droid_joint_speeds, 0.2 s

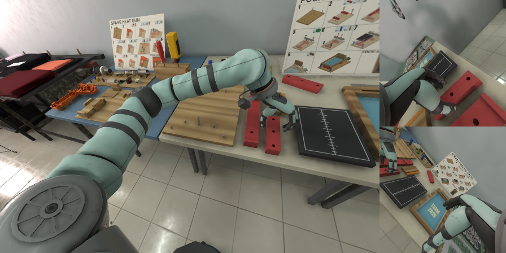R joints 108 91 -62 106 125 -89 51, 540 -273 1085, 0 0 -100, 94 34 0, 81, tips 13 -10 103, 18 89 104, 3 90 105. L joints 84 51 -51 95 114 -79 7, 562 57 899, 0 1 -100, -28 96 1, 45, tips 12 -11 105, 20 -68 105, 6 -68 106. Torso joints 143. Base. Head 36 35. Camera 202 51 1251, 49 49 -72, 57 -81 -16

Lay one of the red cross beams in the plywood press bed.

[0.00, 0.00, 0.00, 0.00, 0.00, 0.00, 0.00, 0.00, 0.000, 0.000, 0.000, 0.000, 0.000, 0.000, 0.000, 0.000, 0.000, -0.01, -0.06, 0.00, -0.08, 0.08, -0.04, -0.17, 0.44, 0.000, 0.000, 0.000, 0.000, 0.000, 0.000, 0.000, 0.000, 0.000, 0.000, 0.000, 0.000, 0.00, 0.00, 0.00]
